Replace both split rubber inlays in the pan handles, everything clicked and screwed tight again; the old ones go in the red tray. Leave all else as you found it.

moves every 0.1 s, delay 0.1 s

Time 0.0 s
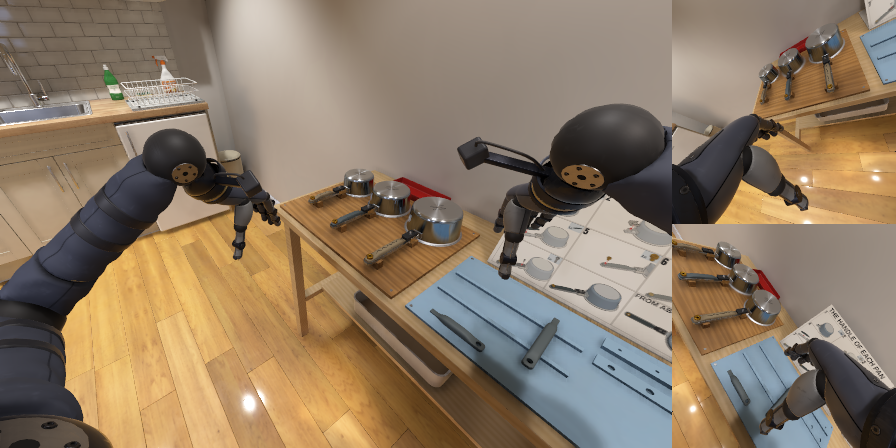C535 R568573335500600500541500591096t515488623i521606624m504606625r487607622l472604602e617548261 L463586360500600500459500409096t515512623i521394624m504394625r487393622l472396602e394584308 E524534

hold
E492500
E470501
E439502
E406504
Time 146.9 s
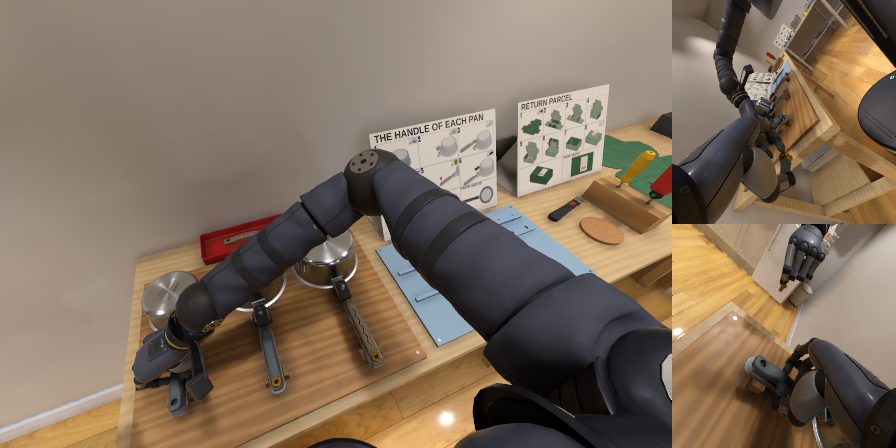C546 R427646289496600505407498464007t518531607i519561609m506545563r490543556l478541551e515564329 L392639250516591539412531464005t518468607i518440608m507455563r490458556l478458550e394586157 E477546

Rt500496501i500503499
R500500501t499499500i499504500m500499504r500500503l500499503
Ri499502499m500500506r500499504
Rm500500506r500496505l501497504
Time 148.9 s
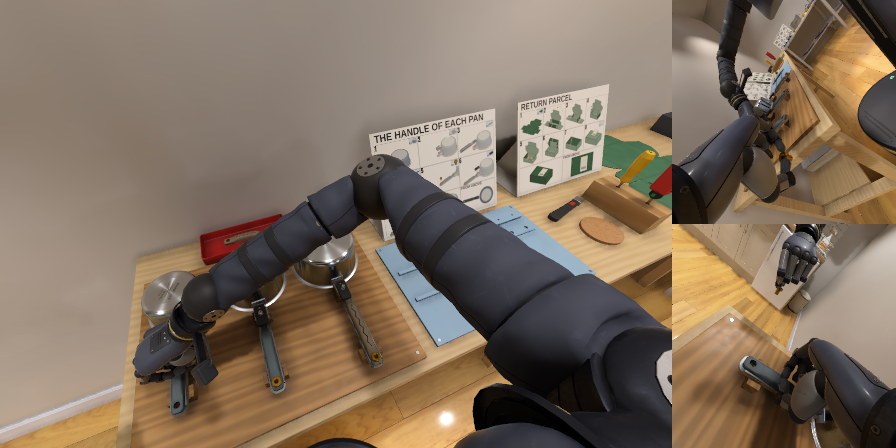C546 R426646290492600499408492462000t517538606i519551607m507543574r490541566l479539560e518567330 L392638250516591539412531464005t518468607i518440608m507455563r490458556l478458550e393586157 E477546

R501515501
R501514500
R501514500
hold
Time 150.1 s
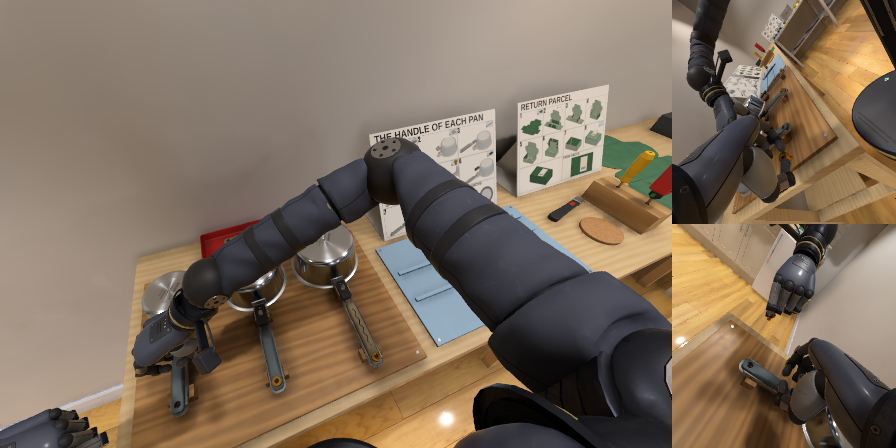C546 R432637291494600498408494462000t518537607i518558608m507543574r490541566l479539560e522561332 L410638264509595528409520463005t517468607i518440608m507455563r490458556l478458550e382579166 E477546

R529498508497500499500 L522499517496500503500e482487528
R523500504498499499500 L517499513498500502500e495511516
R521500503498499499500 L516499512498500501500e503531511
R522500505498500499500 L518500513498500501500e508541512
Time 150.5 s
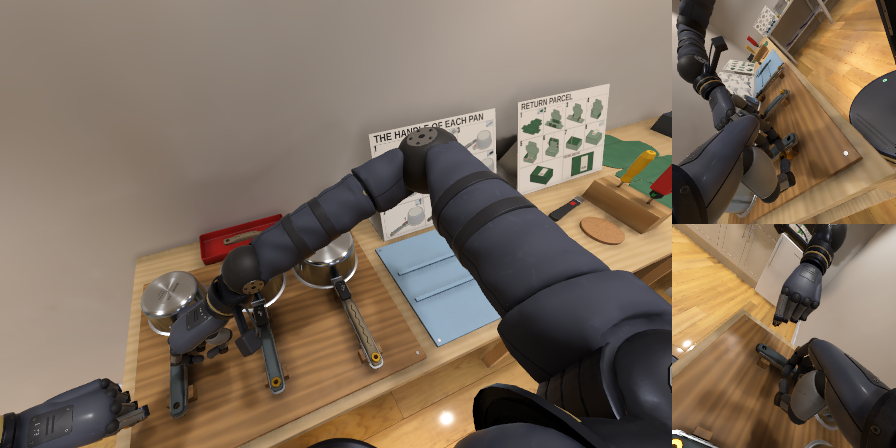C546 R444636294494600495408493462000t518538606i518557608m507543574r490541566l479539560e535559336 L420638271506597523408514463005t517468607i518440608m507455563r490458556l478458550e373573179 E477546

R533500510497500498500 L525501519496501503500e510549523
R546500513497500498500 L531501525495501504500e511552536
R553499514496500498500 L525505521496500503500
R554499513495499498500 L514512510498500502500
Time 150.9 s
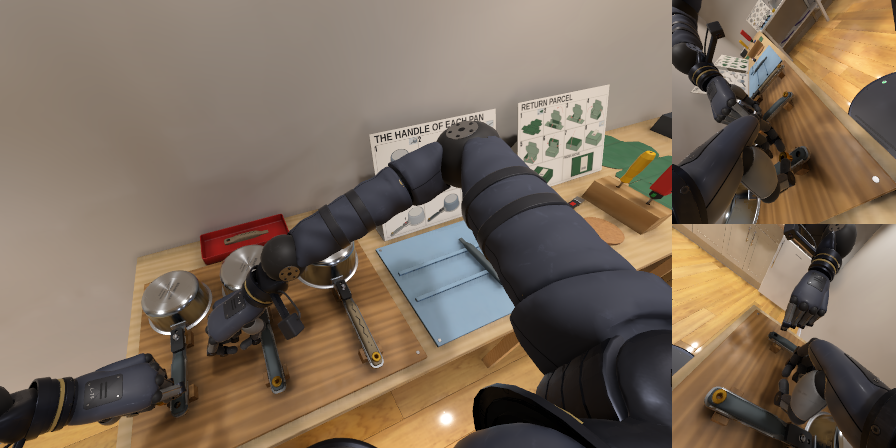C546 R460636298496600491408493463000t518538606i518557608m507543574r490541566l479539560e549558337 L430638279502598517408509463005t517468607i518440608m507455563r490458556l478458550e378593189 E477546

R553499512495499498500e556504492 L505510502
R552499512496499498500e556503488
R552500513496499497500e556505484 L499501500500500500500
R553501514495500497500e554505480
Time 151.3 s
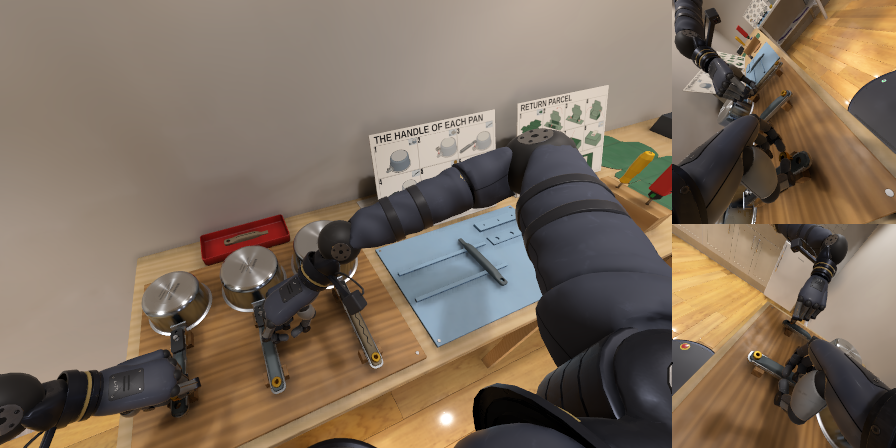C546 R482636304499599485408493462000t518538606i518557608m507543574r490541566l479539560e574559334 L432642280501599516408507462005t517468607i518440608m507455563r490458556l478458550e380599194 E477546

R553500514495500498500e552503476
R553500514496499498500e547502474
R550504513496499498500e539501475
R544509511496499497500 L500500499
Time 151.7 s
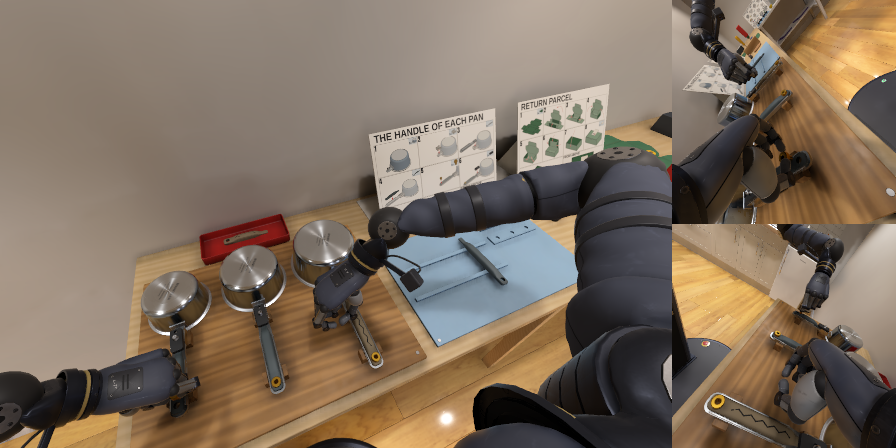C546 R505636309501598478408493462000t518538606i518557608m507543574r490541566l479539560e596561324 L432642280501599516408507462005t517468607i518440608m507455563r490458556l478458550e379599194 E477546

R529515508
R513519504499500499500
R503514501
hold
